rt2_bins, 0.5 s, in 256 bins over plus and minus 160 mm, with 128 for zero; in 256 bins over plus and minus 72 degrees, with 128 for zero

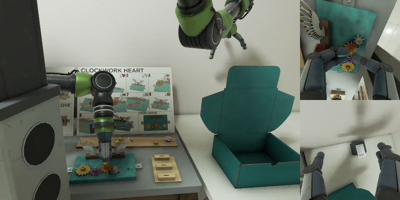R 729 -423 348, 56 -20 -81, 21 -91 37, 126, tips 0 -75 146, 12 74 147, -12 74 147. L 183 -74 48, 0 0 -100, -88 -47 0, 6, tips 0 12 130, 12 -11 131, -12 -11 131. Base. Camera -356 -356 463, 91 24 -33, 27 -96 3

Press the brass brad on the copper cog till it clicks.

0 128 128 128 128 128 128 0 128 128 128 128 128 128 128 128 128 128 129 114 128 128 128 255 128 122 126 128 133 127 128 133 127 128 128 128
